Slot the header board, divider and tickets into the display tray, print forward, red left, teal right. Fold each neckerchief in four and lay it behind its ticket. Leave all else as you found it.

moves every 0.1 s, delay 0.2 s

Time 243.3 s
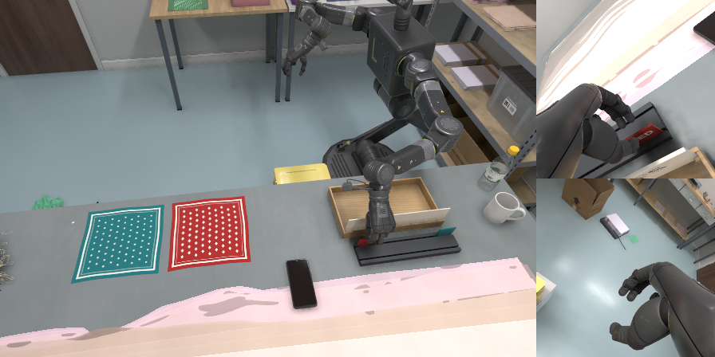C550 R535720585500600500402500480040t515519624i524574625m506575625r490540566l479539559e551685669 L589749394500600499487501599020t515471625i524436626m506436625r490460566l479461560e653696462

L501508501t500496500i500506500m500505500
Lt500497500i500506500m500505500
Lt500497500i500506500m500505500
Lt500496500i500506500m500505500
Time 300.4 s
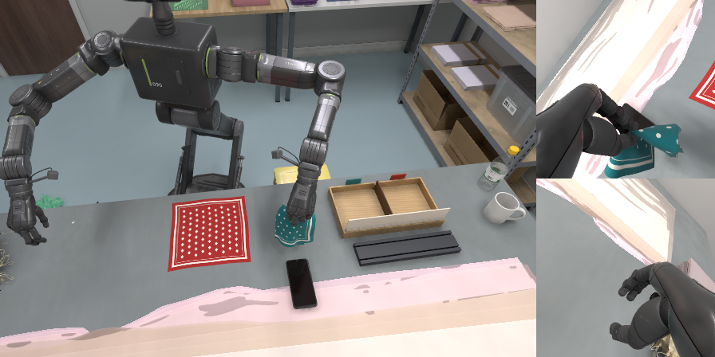C550 R325736392500600500511500401040t515519624i524574626m507575625r490540566l479539559e300686491 L526718392500600500530500595000t513465626i525452625m506450626r490457556l478458551e554662490

L557498501500490499500
L556499502500490499500
L557501503500489499500
L557501502500489499500
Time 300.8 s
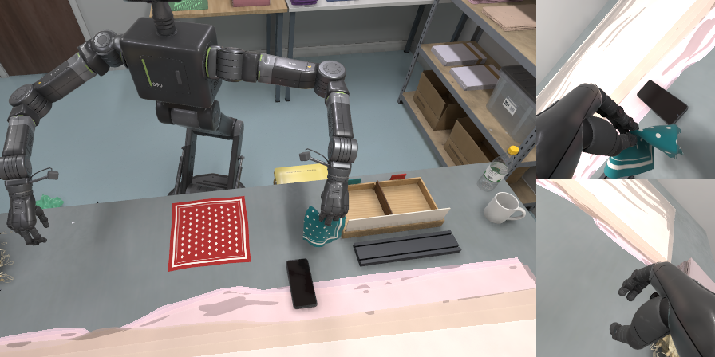C550 R326736392500600500511500401040t515519624i524574626m507575625r490540566l479539559e300686491 L549718392499600500516500599000t513465626i525452625m506450626r490457556l478458551e555664493

L556502503500490499500
L556503503500490500500
L556504504500490500500
L550503503500490499500
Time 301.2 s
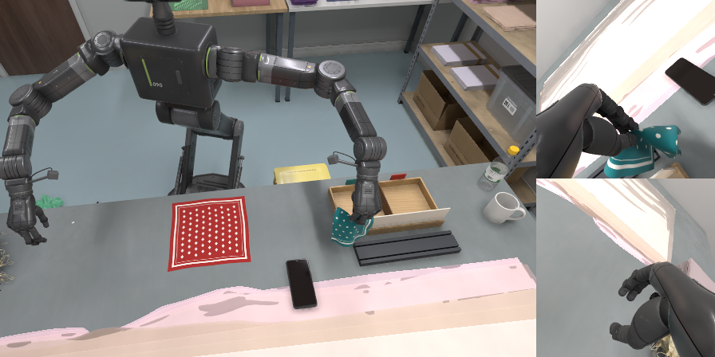C550 R325736392500600500511500401040t515519624i524574626m507575625r490540566l479539559e300686491 L573719393500600500502500600000t513465626i525452625m506450626r490457556l478458551e554662491

L540502503500492499500
L526500502499495499500
L511499501
hold
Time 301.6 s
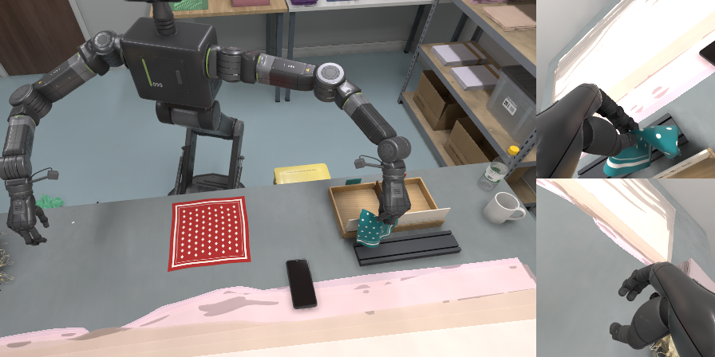C550 R326736392500600500511500401040t515519624i524574626m507575625r490540566l479539559e300686491 L593721394499600500488499599000t513465626i525452625m506450626r490457556l478458551e552660482

hold
hold
hold
hold
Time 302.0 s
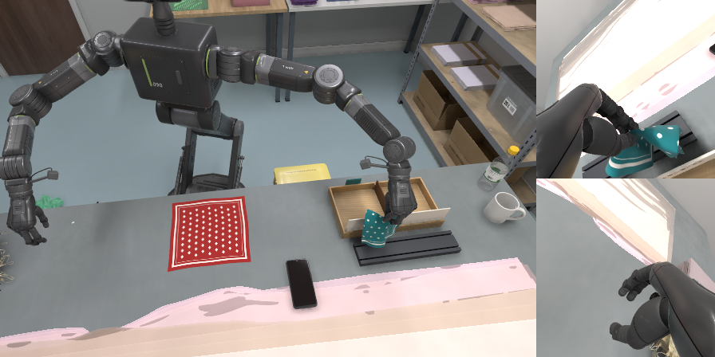C550 R325736392500600500511500401040t515519624i524574626m507575625r490540566l479539559e300686491 L596721394500600500487500599000t513465626i525452625m506450626r490457556l478458551e551659480

L497498501
hold
L497497501
hold
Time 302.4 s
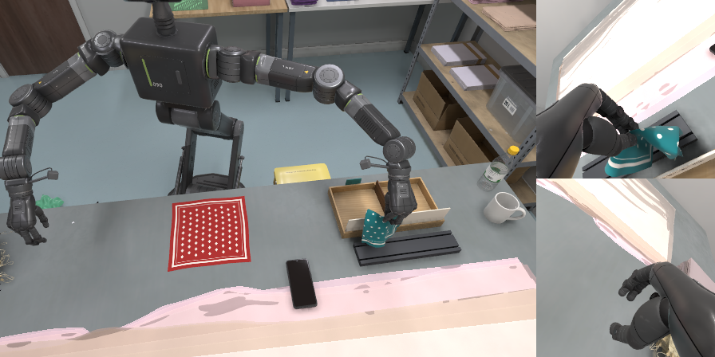C550 R325736392500600500511500401040t515519624i524574626m507575625r490540566l479539559e300686491 L596721394500600500487500599000t513465626i525452625m506450626r490457556l478458551e551659480

L499498501
hold
hold
hold
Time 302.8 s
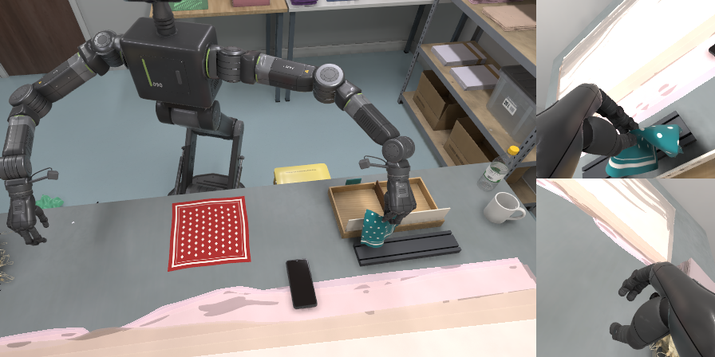C550 R325736392500600500511500401040t515519624i524574626m507575625r490540566l479539559e300686491 L596721394500600500487500599000t513465626i525452625m506450626r490457556l478458551e552659481

hold
hold
hold
hold
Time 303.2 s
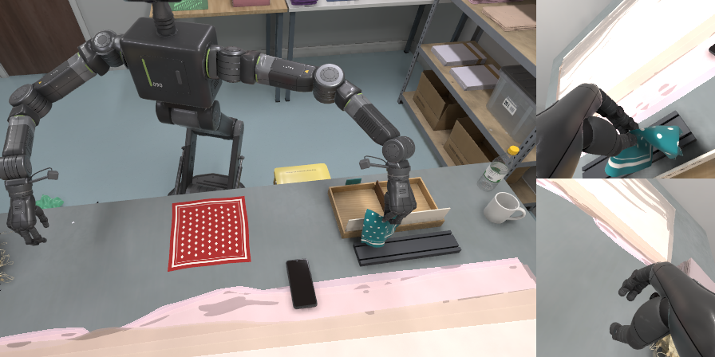C550 R325736392500600500511500401040t515519624i524574626m507575625r490540566l479539559e300686491 L596721394500600500487500599000t513465626i525452625m506450626r490457556l478458551e552659481

hold
hold
hold
hold
